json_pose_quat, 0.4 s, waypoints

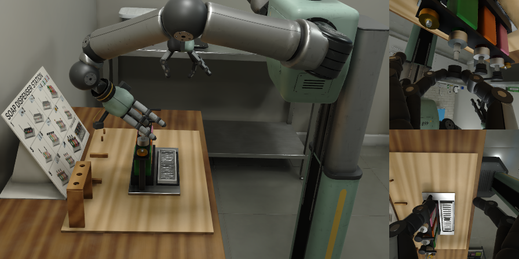R 400 -239 262, 0 0 -100, -100 -9 0, 59, tips 0 -39 145, 23 102 129, 0 37 147, -23 103 129. L 514 75 219, -61 -37 -70, 57 -82 -6, 19, tips 0 19 144, 23 -78 145, 0 -17 145, -23 -79 145. Base. Camera 453 1257 764, -7 -90 -43, -100 5 6
{"right": {"position": [0.400, -0.239, 0.262], "rotation": [0.001, -0.739, 0.674, -0.001], "gripper": 0.059, "thumb": [0.000, -0.039, 0.145], "index": [0.023, 0.102, 0.129], "middle": [0.000, 0.037, 0.147], "ring": [-0.023, 0.103, 0.129]}, "left": {"position": [0.514, 0.075, 0.219], "rotation": [0.091, 0.877, 0.287, -0.375], "gripper": 0.019, "thumb": [0.000, 0.019, 0.144], "index": [0.023, -0.078, 0.145], "middle": [0.000, -0.017, 0.145], "ring": [-0.023, -0.079, 0.145]}, "base": [0.000, 0.000, 0.000]}

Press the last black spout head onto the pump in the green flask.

{"right": {"index": [0.023, 0.102, 0.130], "middle": [0.000, 0.038, 0.147]}, "left": {"position": [0.514, 0.075, 0.213], "gripper": 0.004, "thumb": [0.000, -0.005, 0.132], "middle": [0.000, 0.017, 0.126]}, "base": [0.000, 0.000, -0.001]}
